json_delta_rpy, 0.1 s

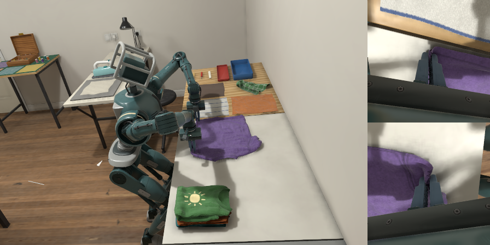R 316 -145 29, 0 0 -100, -100 0 0, 6. L 335 171 24, 0 -1 -100, 100 1 0, 4. Base. Camera 475 -1387 950, -13 85 -51, 99 6 -14

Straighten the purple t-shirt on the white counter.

{"right": {"position": {"x": -6.9, "y": -3.6, "z": 0.5}, "rotation": {"roll": -0.1, "pitch": 2.1, "yaw": 0.0}, "grip": 0.07}, "left": {"position": {"x": -6.7, "y": -3.4, "z": 0.4}, "rotation": {"roll": -0.1, "pitch": 1.0, "yaw": 0.0}, "grip": 0.05}}
